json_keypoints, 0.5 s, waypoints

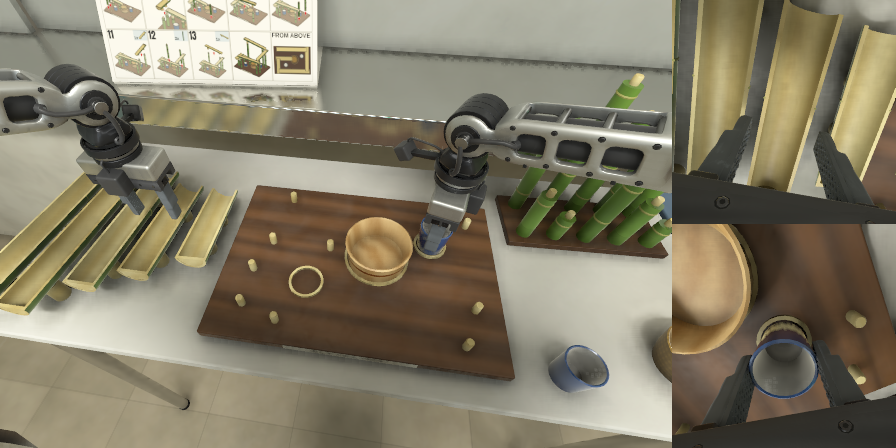R 476 -113 64, 0 0 -100, 96 -27 0, 52. L 442 368 85, 0 0 -100, -1 -100 0, 58. Base. Head 8 52. Camera 115 10 512, 62 8 -78, 14 -99 0
{"right": {"points": [476.5, -112.9, 184.3, 441.5, -103.2, 64.4, 510.8, -122.7, 64.2]}, "left": {"points": [442.4, 367.8, 205.5, 441.9, 329.0, 85.4, 442.4, 407.0, 85.5]}, "base": [0.0, 0.0, 0.000], "head": [0.136, 0.899]}

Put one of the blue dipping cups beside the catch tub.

{"right": {"points": [476.3, -112.4, 179.1, 446.2, -104.0, 59.1, 506.1, -120.8, 59.0]}, "left": {"points": [442.3, 367.6, 205.5, 441.9, 329.0, 85.4, 442.4, 406.9, 85.6]}, "head": [0.134, 0.898]}
